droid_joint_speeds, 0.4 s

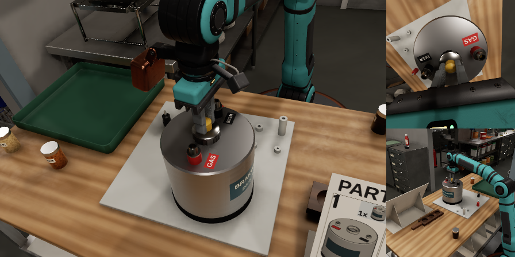R joints -2 11 72 0 96 88, 766 30 240, 0 0 -100, 100 8 0, 24. Base. Camera 1112 295 652, -54 -47 -70, -57 82 -11

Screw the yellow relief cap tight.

[0.00, 0.00, 0.00, 0.00, 0.00, 1.98, 1.00, 0.000, 0.000, 0.000]
